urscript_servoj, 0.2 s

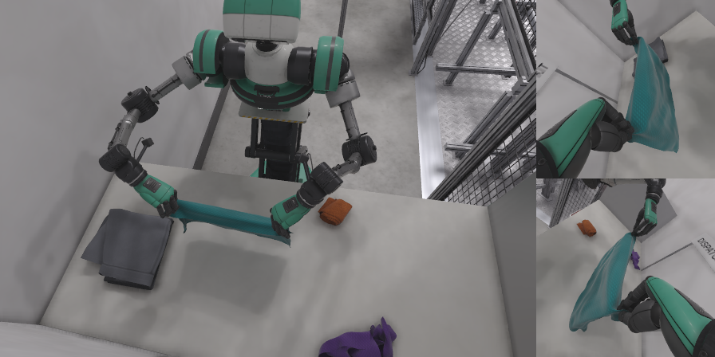R joints 73 50 -49 84 98 -81 -52, 552 -214 1121, 17 0 -99, 21 98 4, 0, tips 14 40 124, 21 50 126, 4 50 125, -13 47 122, -28 49 109. L joints 54 27 -21 95 62 -93 -30, 552 141 1121, 16 0 -99, -47 88 -8, 0, tips 14 -45 123, 22 -51 126, 2 -50 127, -13 -47 122, -28 -49 110. Torso joints 323. Base. Camera 855 219 1950, -47 -16 -87, -20 98 -8
servoj([1.2681, 0.8718, -0.8581, 1.4715, 1.7132, -1.4069, -0.9015]) # right
rq_move(255) # right
set_thumb([0.014, 0.040, 0.124]) # right
set_index([0.021, 0.050, 0.126]) # right
set_middle([0.004, 0.050, 0.125]) # right
set_ring([-0.013, 0.047, 0.122]) # right
set_little([-0.028, 0.049, 0.109]) # right
servoj([0.9463, 0.4637, -0.3606, 1.6551, 1.0868, -1.6194, -0.5168]) # left
rq_move(255) # left
set_thumb([0.014, -0.045, 0.123]) # left
set_index([0.022, -0.051, 0.126]) # left
set_middle([0.002, -0.050, 0.127]) # left
set_ring([-0.013, -0.047, 0.122]) # left
set_little([-0.028, -0.049, 0.110]) # left
set_torso([0.323])
set_base([0.000, 0.000, 0.0000])

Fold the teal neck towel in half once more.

servoj([1.2251, 0.8979, -0.8543, 1.5136, 1.7091, -1.3709, -0.9057]) # right
set_thumb([0.020, 0.077, 0.103]) # right
set_index([0.018, 0.026, 0.113]) # right
set_middle([0.004, 0.040, 0.119]) # right
set_ring([-0.013, 0.048, 0.122]) # right
servoj([0.8985, 0.4769, -0.3562, 1.6930, 1.0790, -1.5954, -0.5194]) # left
set_thumb([0.020, -0.079, 0.102]) # left
set_index([0.018, -0.028, 0.114]) # left
set_middle([0.005, -0.036, 0.119]) # left
set_base([0.000, 0.000, 0.0001])
